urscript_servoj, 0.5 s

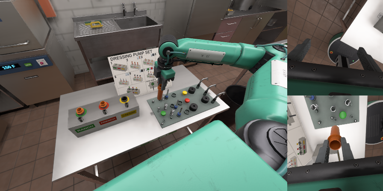R joints 90 68 -86 124 -88 93 -29, 468 -317 236, 0 0 -100, -100 8 0, 26. L joints 93 78 -82 122 96 -99 60, 449 392 276, 0 0 -100, 26 -97 0, 110. Torso joints 670. Base. Head -27 48. Camera 124 -36 650, 59 -30 -75, -46 -89 0
servoj([1.5652, 1.1804, -1.4924, 2.1577, -1.5387, 1.6306, -0.5122]) # right
rq_move(194) # right
servoj([1.6148, 1.3566, -1.4334, 2.1360, 1.6765, -1.7192, 1.0495]) # left
rq_move(0) # left
set_torso([0.670])
set_base([0.000, 0.000, 0.0000])
set_head([-0.4742, 0.8430])

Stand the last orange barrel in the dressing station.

servoj([1.5978, 0.8477, -1.4889, 1.9782, -1.5229, 1.6515, -0.3576]) # right
rq_move(205) # right
servoj([1.6160, 1.3577, -1.4321, 2.1369, 1.6784, -1.7202, 1.0495]) # left
set_base([0.000, 0.000, 0.0003])
set_head([-0.4723, 0.8430])
